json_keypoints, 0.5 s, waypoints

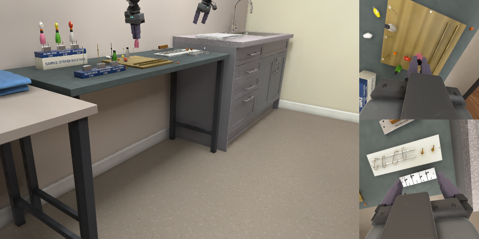R 257 -451 1043, 34 0 -94, 0 -100 0, 94. L 271 150 967, 5 -16 -99, -98 -20 -2, 12. Base. Camera -908 1319 1099, 56 -75 -35, -80 -60 3
{"right": {"points": [215.4, -450.7, 1155.4, 256.8, -393.6, 1042.8, 256.4, -507.6, 1042.6]}, "left": {"points": [264.4, 169.3, 1085.5, 254.7, 146.5, 967.0, 286.3, 153.0, 967.5]}, "base": [0.0, 0.0, 0.000]}

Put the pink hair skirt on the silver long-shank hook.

{"right": {"points": [215.0, -450.4, 1155.3, 256.3, -393.4, 1042.6, 256.0, -507.4, 1042.4]}, "left": {"points": [236.9, 335.5, 1136.3, 216.6, 325.3, 1017.5, 244.4, 315.0, 1017.3]}}
